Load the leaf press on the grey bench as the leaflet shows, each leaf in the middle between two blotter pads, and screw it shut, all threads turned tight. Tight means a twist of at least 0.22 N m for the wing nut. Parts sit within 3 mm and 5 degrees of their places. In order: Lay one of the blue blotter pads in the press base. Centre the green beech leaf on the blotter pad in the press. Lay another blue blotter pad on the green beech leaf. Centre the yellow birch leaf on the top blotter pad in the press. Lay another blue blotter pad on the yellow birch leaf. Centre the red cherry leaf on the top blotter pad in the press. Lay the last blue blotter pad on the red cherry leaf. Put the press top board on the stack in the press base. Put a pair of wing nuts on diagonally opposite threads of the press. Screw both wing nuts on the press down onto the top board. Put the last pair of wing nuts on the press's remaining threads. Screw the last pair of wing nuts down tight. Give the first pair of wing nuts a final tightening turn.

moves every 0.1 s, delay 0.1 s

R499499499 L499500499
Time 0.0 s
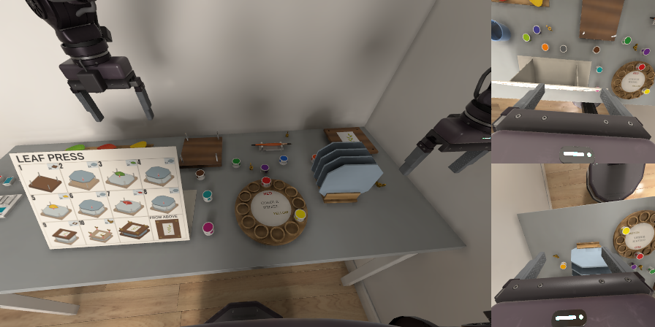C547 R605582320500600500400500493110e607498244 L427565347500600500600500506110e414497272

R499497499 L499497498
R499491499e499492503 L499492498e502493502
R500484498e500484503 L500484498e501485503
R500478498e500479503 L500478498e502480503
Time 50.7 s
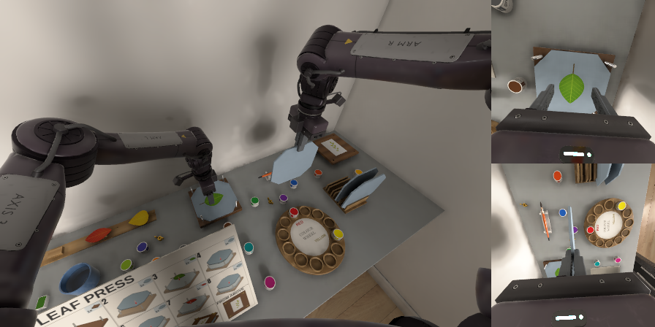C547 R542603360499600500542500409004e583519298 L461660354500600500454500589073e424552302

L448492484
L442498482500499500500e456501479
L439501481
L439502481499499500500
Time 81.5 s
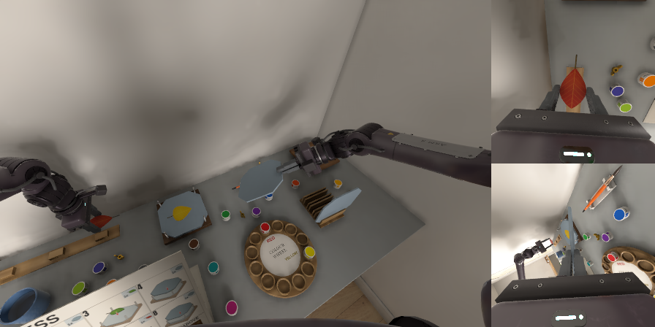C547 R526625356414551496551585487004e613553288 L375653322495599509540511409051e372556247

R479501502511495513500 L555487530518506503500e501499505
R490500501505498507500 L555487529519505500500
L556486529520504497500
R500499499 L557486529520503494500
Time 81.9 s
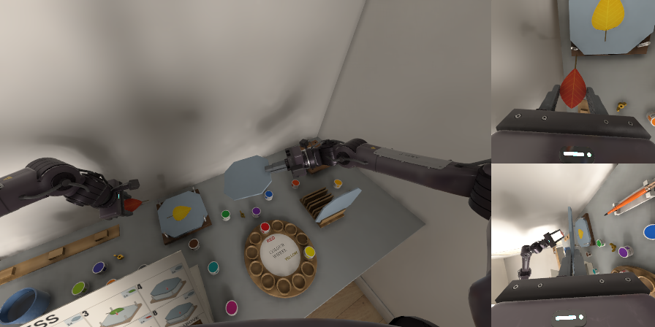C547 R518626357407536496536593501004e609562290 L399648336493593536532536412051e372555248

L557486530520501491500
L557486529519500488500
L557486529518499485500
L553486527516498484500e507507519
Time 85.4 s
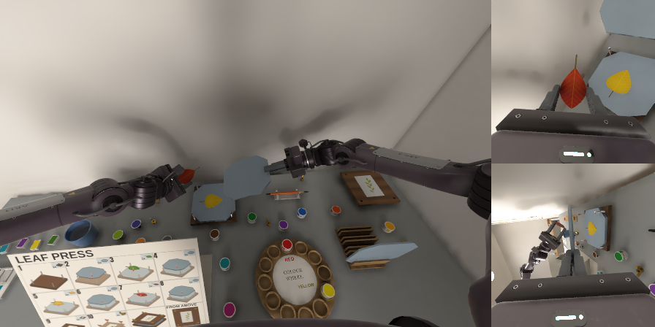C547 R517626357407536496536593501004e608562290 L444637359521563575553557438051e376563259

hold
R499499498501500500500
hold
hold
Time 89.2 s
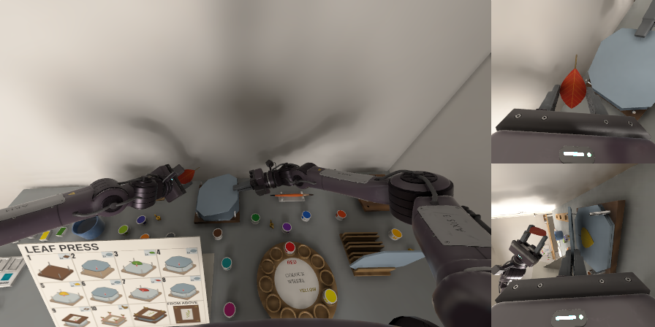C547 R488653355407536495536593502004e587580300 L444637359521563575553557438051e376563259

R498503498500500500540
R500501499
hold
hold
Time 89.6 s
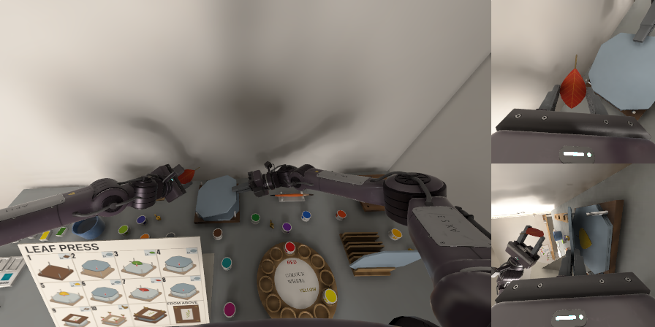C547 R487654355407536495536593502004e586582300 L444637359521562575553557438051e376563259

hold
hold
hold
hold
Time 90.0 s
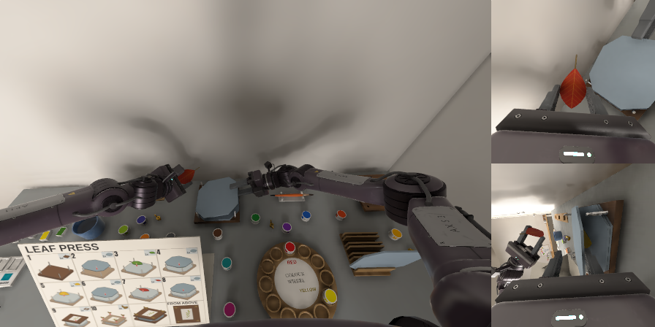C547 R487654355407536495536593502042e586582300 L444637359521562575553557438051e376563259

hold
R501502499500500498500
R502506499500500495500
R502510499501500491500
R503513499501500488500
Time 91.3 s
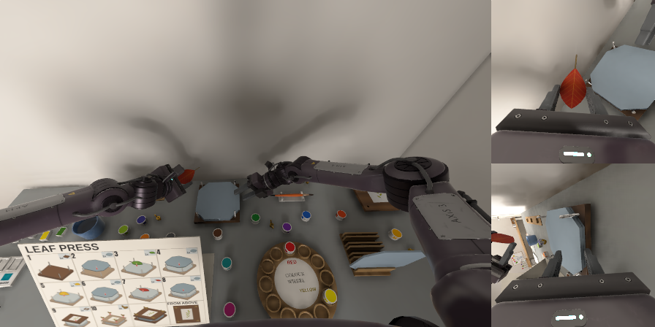C547 R493664355421562496562579503044e584574304 L444637359521562575553557438051e376563259

hold
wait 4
R500500499 L503500499500505504500
R498500499 L506502498500512510500
R496500499 L510504498500521517500
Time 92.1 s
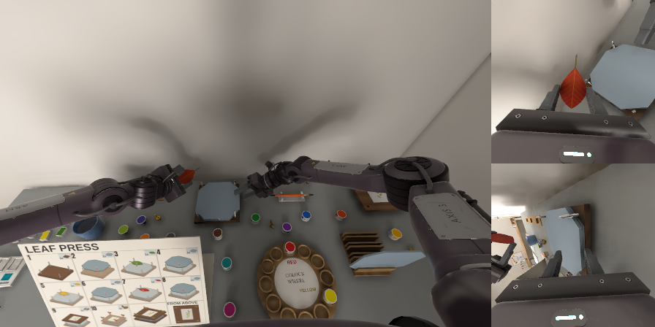C547 R493664355422562496562579503044e584574304 L444637359521563575550559436051e376563260

R494500499 L514506497500529524500
R494500499 L516506497501535528500
R495499498 L517507497502539529500e513488525
R498499498 L516507496502541529500
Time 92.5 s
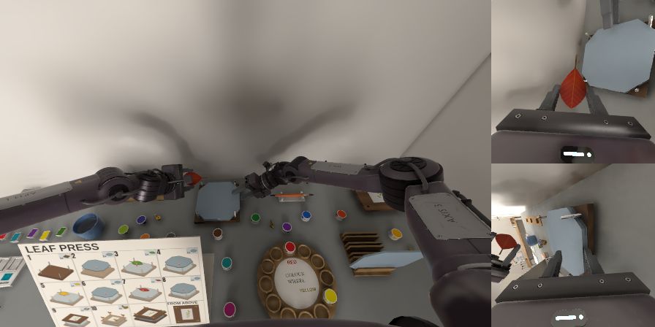C547 R491664355422562496562579503044e582575304 L450640359528571565499567426051e379560265

L516507496502542528500
R504497499 L517508496502543527500
R507493499501500499500 L517507496502544526500
R511486498 L516507496502544524500e528483530
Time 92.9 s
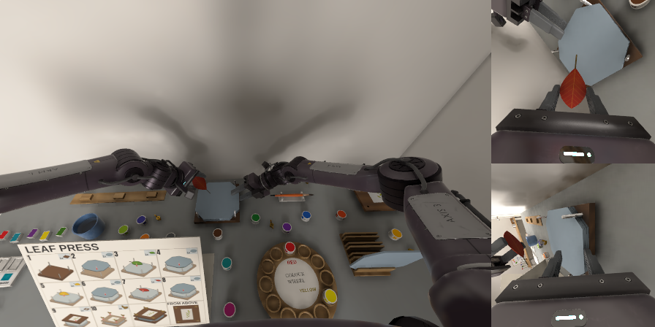C547 R490664355422562496562579503044e582575304 L456643357531581550438557446051e386555276

R514480494500500498500 L515508495502544523500e533482531
R514480484e520481495 L516507496501545522500
R512483472500500499500 L516507496500546520500
R508488462 L515506496500547518500
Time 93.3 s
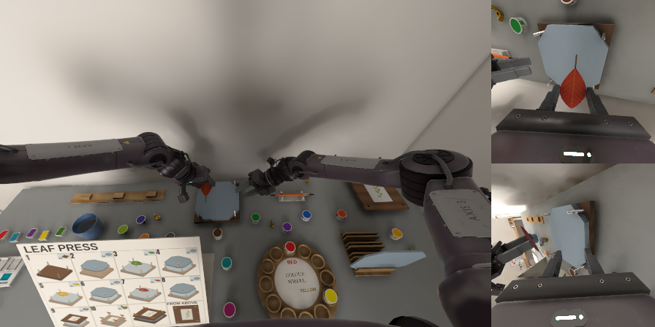C547 R495657353423564497564577503044e590567303 L463647356527591531404527505051e399546289

R505495456 L514507495499547518500
R502498463 L515507496498547517500e545501521
R501500475 L515507497497547515500e544509518
R500500488 L514508497496545513500e541510514
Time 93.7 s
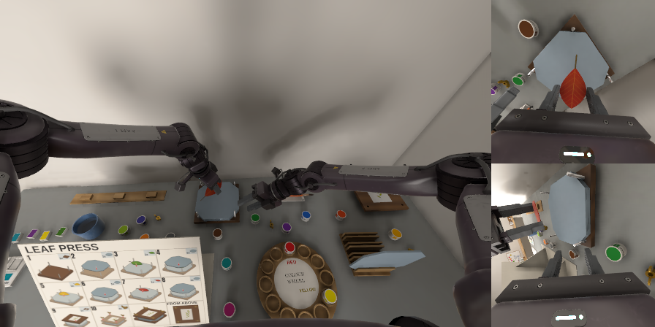C547 R498654336423564497564577503044e600565297 L470651355514598512434500575051e416543299

L512506498496540511500e541508511
L509504497496530508500e531507507
L506502498498519505500e522509504
L502501497499509502500
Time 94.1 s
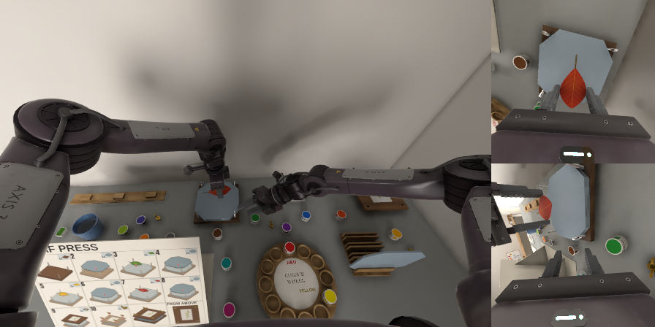C547 R498654333423564497564577503044e601565296 L475654354502600502483499598051e432546303

hold
L498499499
L498500499500500500500
hold
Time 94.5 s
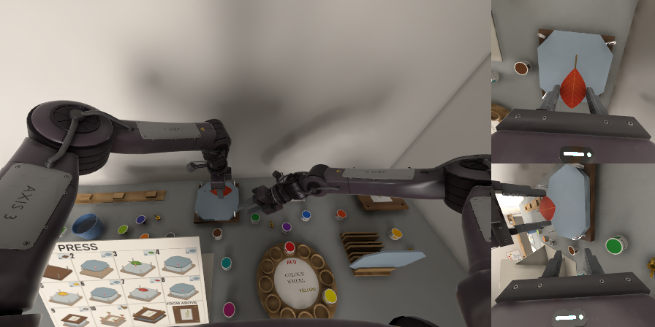C547 R498654333423564497564577503044e601565296 L476654354500600500495500600051e434546304

hold
hold
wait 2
R498499499
hold
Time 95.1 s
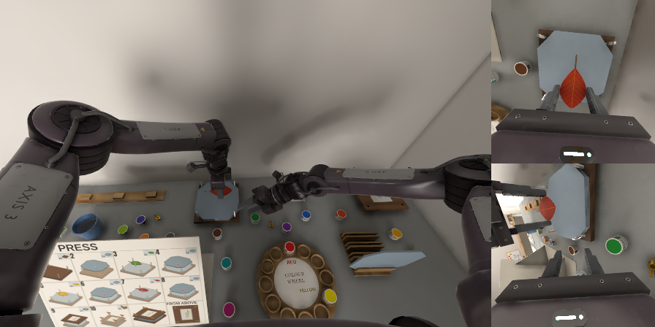C547 R498654333423564496564577503044e601565296 L476654354500600500495500600051e434546304

hold
hold
L495507498
L490516498
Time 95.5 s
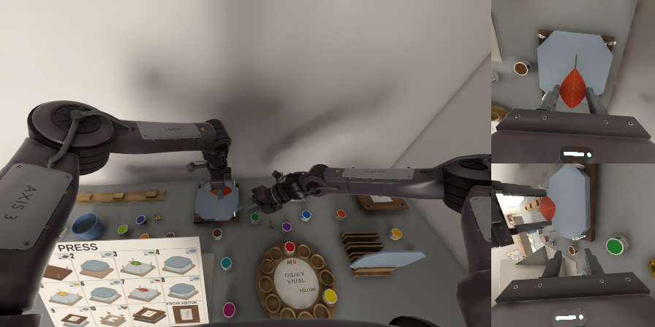C547 R498654333423564496564577503044e601565296 L476654354500600500495500600051e434546304

L488524498e497523500
L488528499e499526500
L492522498e502519500
L497511499
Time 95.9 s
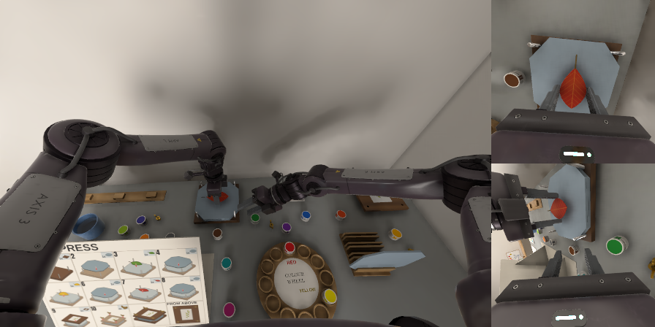C547 R498654333423564497564577503044e601565296 L471666354499600499495501600051e433554304

L499503499
hold
hold
hold
hold
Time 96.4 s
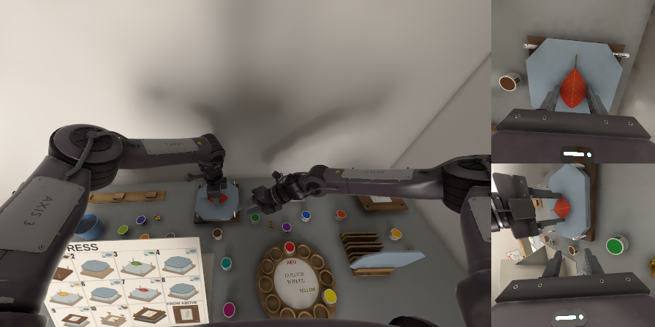C547 R498654333423564496564577503044e601565296 L471668354500600500495500600051e433557304

hold
hold
L500499498500500500512
hold
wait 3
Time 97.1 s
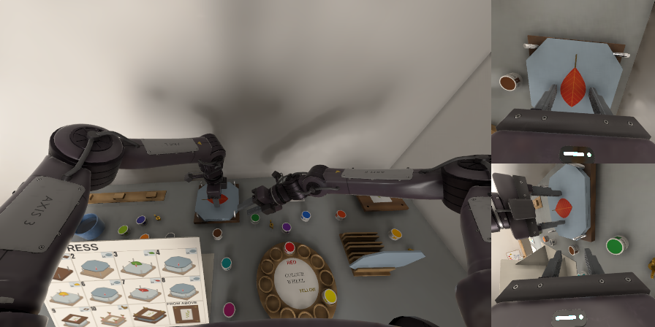C547 R498654333423564496564577503044e601565296 L471668354500600500495500600063e433557304

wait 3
R505494501496504496500 L499493499
R513488503492509491500 L499485499
R524478506486516486500 L499472499
R534470508481523480500 L499461498
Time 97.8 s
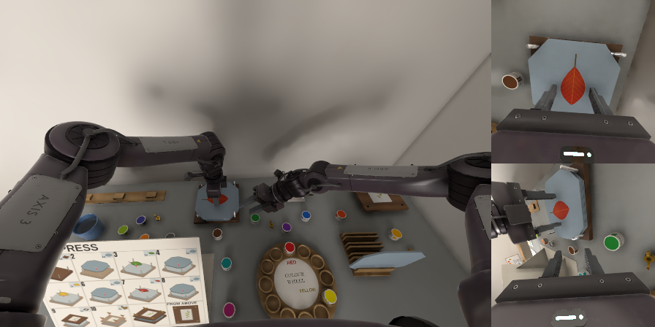C547 R499653333426567497567574497044e602562295 L471666354499600500495500600063e432555304

R541463511479530476500e502464500 L500453498
R545460512479535474500 L499454498
R547458513482539473500 L499464499
R547458513485540473500 L499477499
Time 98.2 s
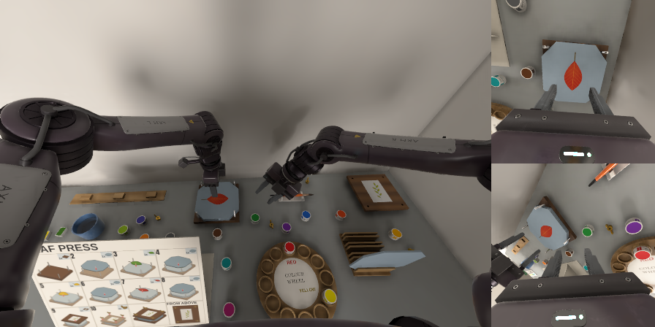C547 R518637339453588500574539445044e605548294 L471646354500600500495500600063e427543302

R545460512489538474500e479467510 L500488499
R539463510493535477500e476462508
R529471507496527483500e477467506
R519480504498517488500e481475504
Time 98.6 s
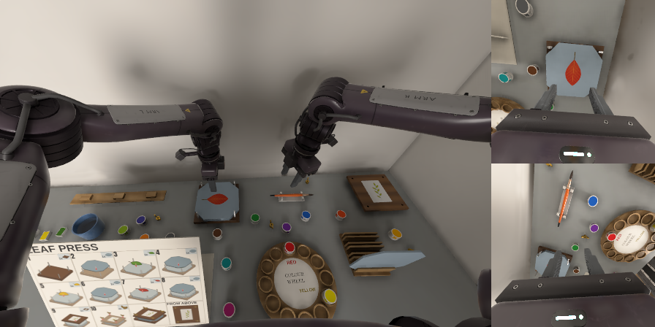C547 R537620345489599501538505408044e599534296 L471640354500600500495500600063e427540302

R510490501499508493500e487486503
R503497499500503498500
hold
hold
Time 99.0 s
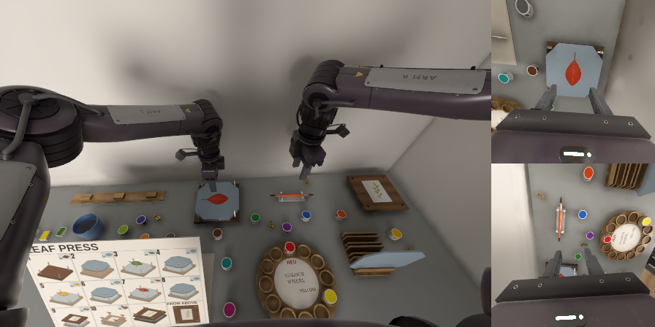C547 R543615346500600500522500403044e595527296 L471640354500600500495500600063e427540302

R499499499
hold
hold
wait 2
B495494495
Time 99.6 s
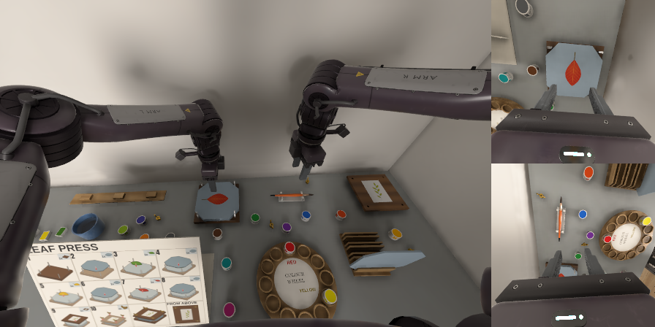C547 R542615346500600500522500403044e595527296 L471640354500600500495500600063e427540302

B487484486
B478472478
L506496495 B470463471
B464457465
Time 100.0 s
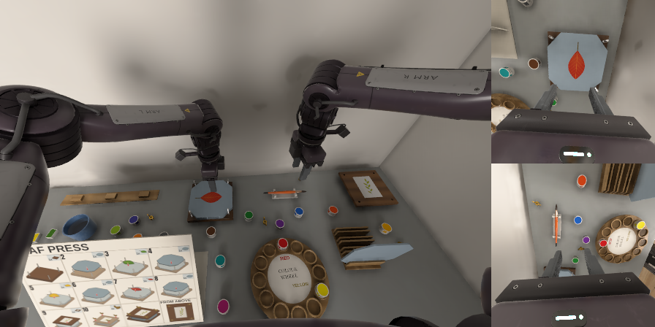C547 R543615345501600499522499403044e601526292 L472640353500600499495501600063e432539299

B463455463
B464456464
L495501501500500499500 B468461468
B474469474
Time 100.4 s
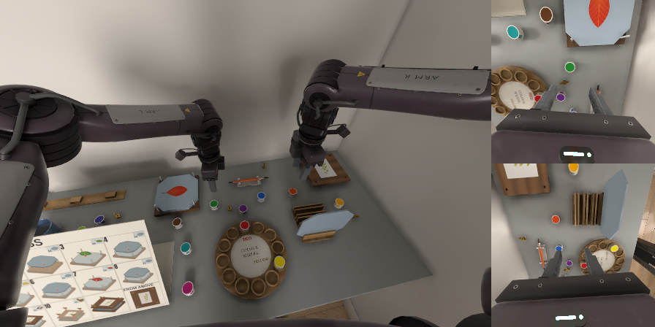C547 R542615346499600500522500402044e597527293 L471639353499600500495500600063e429539301

L495501500 B482478482
B491489490
hold
hold
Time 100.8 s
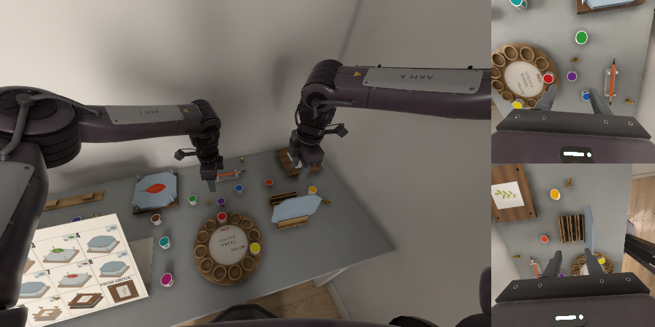C547 R541615347499600500522500403044e592527298 L470639355500600500495500600063e424540303

hold
hold
hold
hold
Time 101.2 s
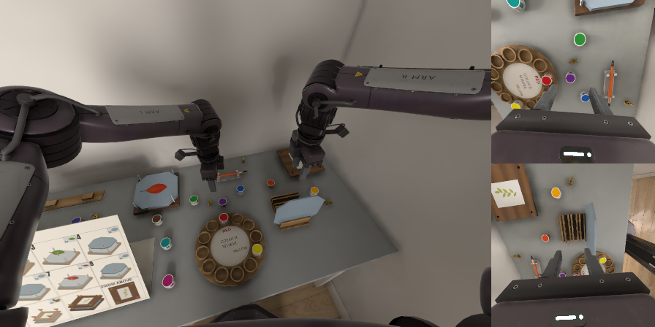C547 R543615346500600500522500403044e596527296 L471640354500600499495501600063e427540301

hold
hold
hold
hold
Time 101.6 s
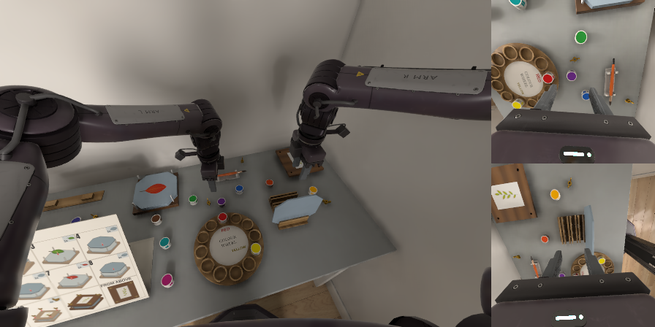C547 R542615346500600500522500403044e594527296 L471640354500600500495500600063e426540302

hold
R500499498500500500482e495495501
Re495495501
hold
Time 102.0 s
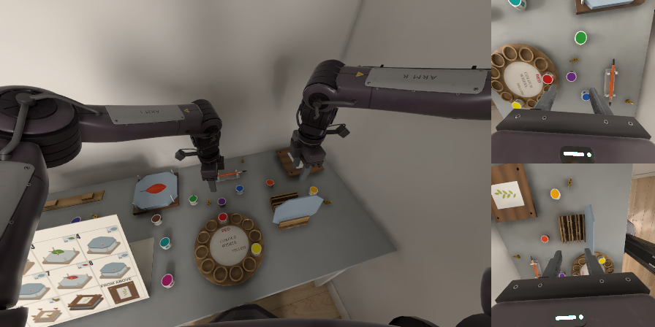C547 R542615346500600500522500403044e594526296 L471640354500600500495500600063e426540301

hold
hold
hold
hold
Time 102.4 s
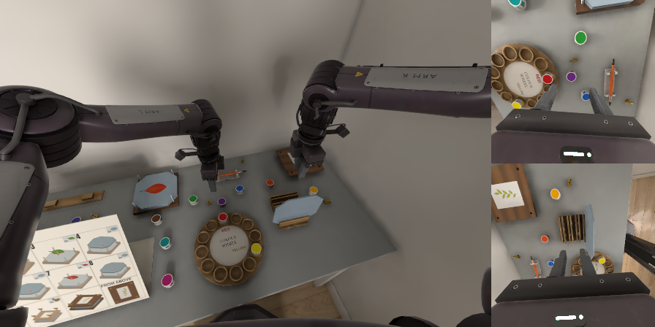C547 R542615346500600500522500403026e594525296 L471640354500600500495500600063e426540301

hold
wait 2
R500504495
R502509489
R504516481
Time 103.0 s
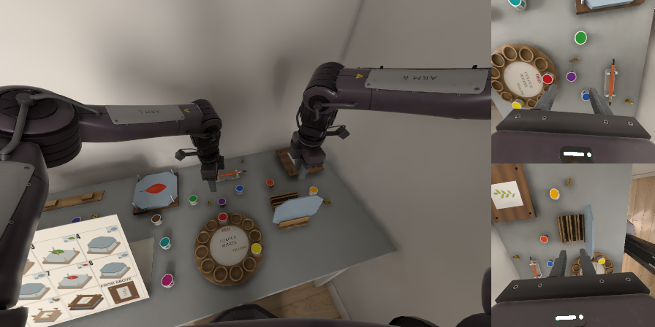C547 R543616345500600500522500403026e595526296 L471640354500600500495500600063e426540301

R505522475
R505526474
R504526478
R502524485
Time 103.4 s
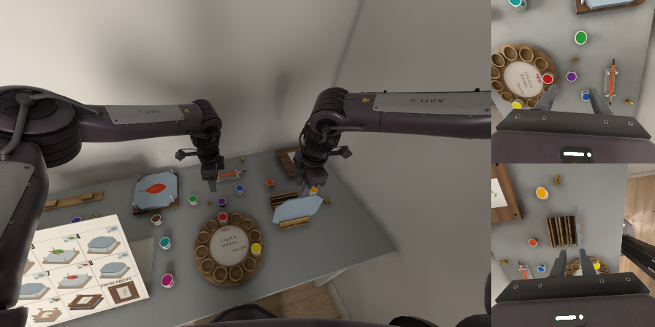C547 R545626335500600500522500403026e600530294 L471640354500600500495500600063e426540302

R500519493
R500513497
R500507498
R499502499
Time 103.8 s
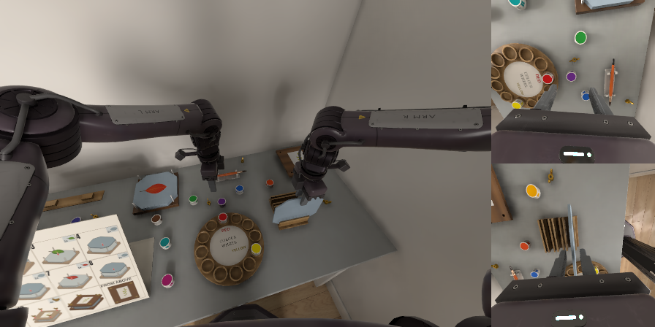C547 R546634332500600500522500403026e602535294 L471640354500600500495500600063e426540301

R499500499
hold
R499499499501500500474
hold
hold
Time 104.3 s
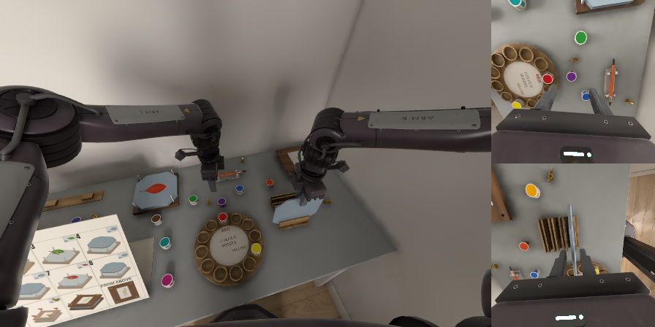C547 R545635333500600500522500403026e602535294 L471640354500600500495500600063e426540301

hold
hold
hold
hold
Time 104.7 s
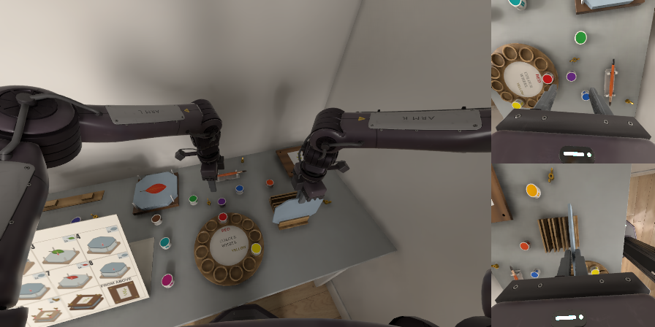C547 R545635333500600500522501403004e602535294 L471640354500600500495500600063e426540301

hold
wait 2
R500493499
R500486499
R499476499e498487497
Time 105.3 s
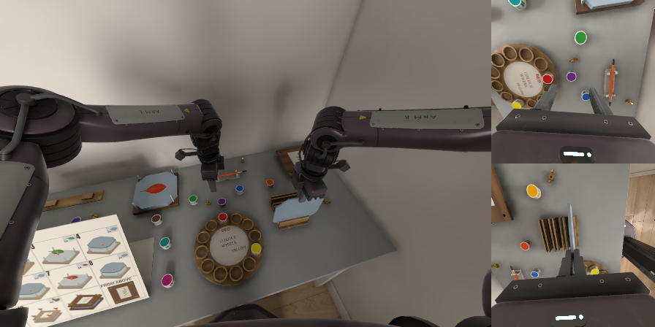C547 R546633333500600500522500403004e602535294 L471640354500600500495500600063e426540301

R497467499500500500500
R493459503
R489456507e486476500
R484458511e478471502
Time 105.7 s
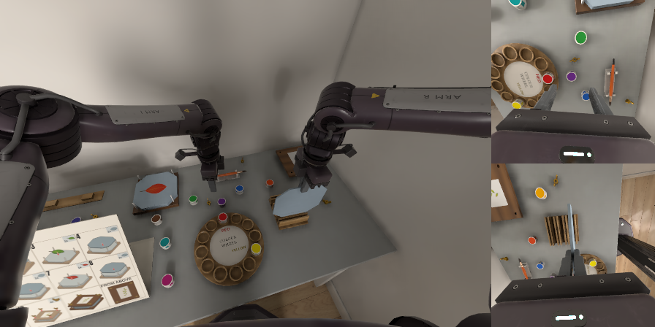C547 R544620333500600500522500403004e602528292 L471640354500600500495500600063e426540302

R480462513e473472504
R483472511e475477503
R488481508e482485503
R494491503
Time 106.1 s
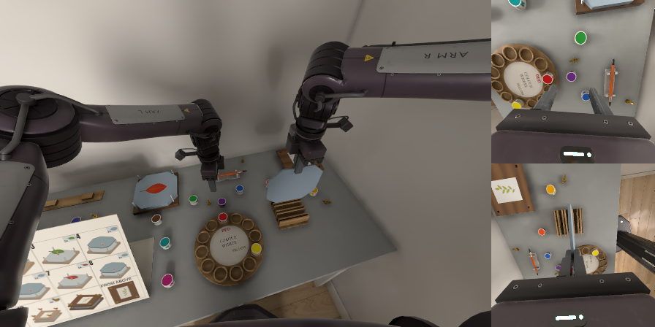C547 R537603339500600500522500403004e593516292 L471640354500600500495500600063e427540301

hold
hold
hold
hold
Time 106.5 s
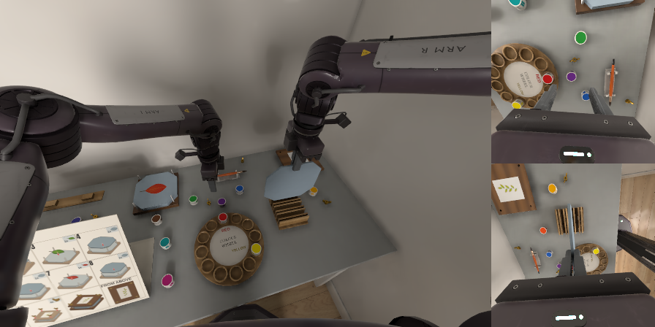C547 R536602340500600500522500403004e591515292 L471640354500600500495500600063e426540301

hold
B502501502
B509505509
B519510520
B529515529
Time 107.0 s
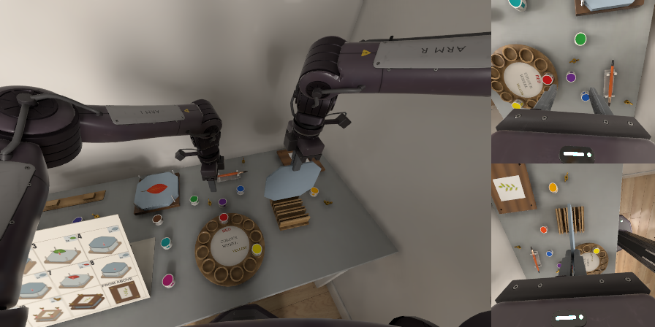C547 R536602340499600500522501403004e590515293 L471639354500600500495500600063e425540303

B535519535
R496500502 B538521538
B537521539
B534519536
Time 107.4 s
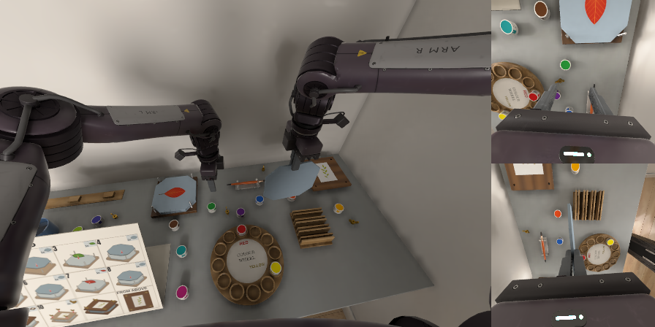C547 R535603341500600500522500403004e587515296 L470640354500600500495500600063e423540303

B527516529
B519511520
B510505510
hold
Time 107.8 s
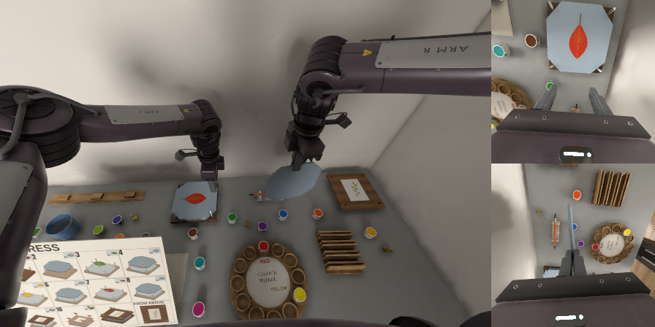C547 R536602339500600500522500403004e593514290 L472640353500600500495500600063e427539300

hold
hold
hold
hold
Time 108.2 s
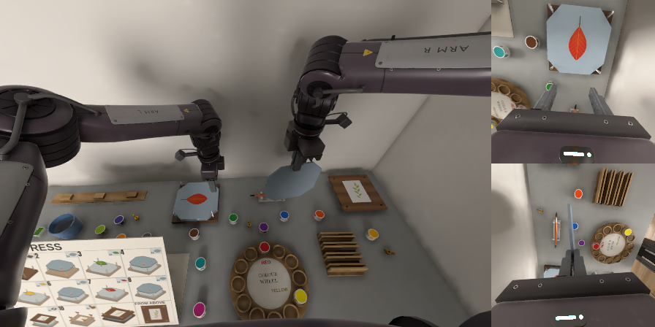C547 R536602340500600500522500403004e591515292 L471639354500600500495500600063e425540302

hold
hold
hold
hold
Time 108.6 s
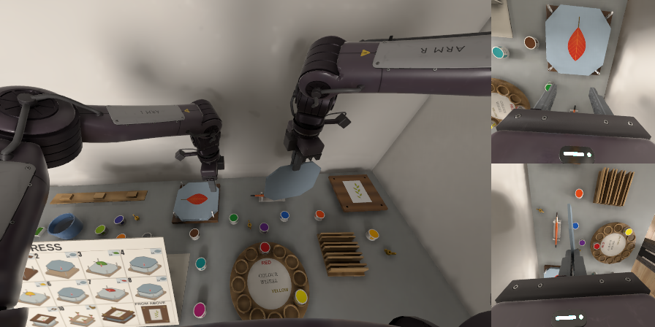C547 R536603340500600500522500403004e591515292 L471640354500600500495500600063e427540301

R499499498 L499499498
R491500501500496503500 L492499499
R481502504501491507500 L482500499
R467505506502485513500 L468500500
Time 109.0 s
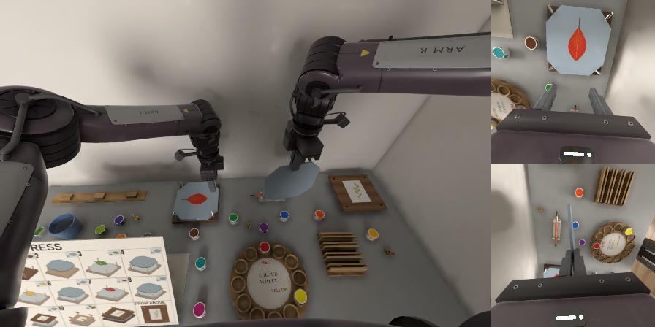C547 R534603340498600500525501403004e591515292 L470640354500600500495500600063e425540301

R454509508503480518500 L457499499
R447514510505475522500 L453499499
R443519511508473525500e498526514 L454499499
R444524511510473526500 L465499499
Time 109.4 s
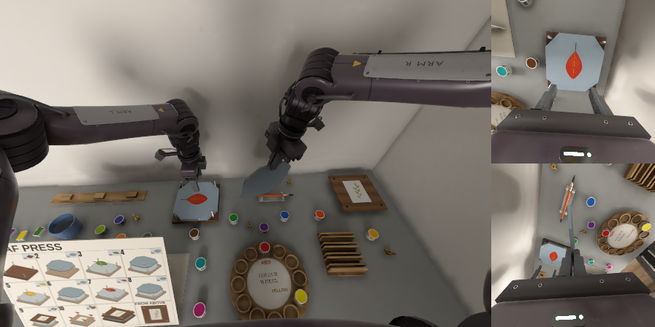C547 R517607344473596500550514415004e592522296 L453640354500600500495500600063e415538297

R447527510513474526500 L478499499
R450531510516476527500 L491499499
R453534509518477527500 L498499499
R456536508520479527500
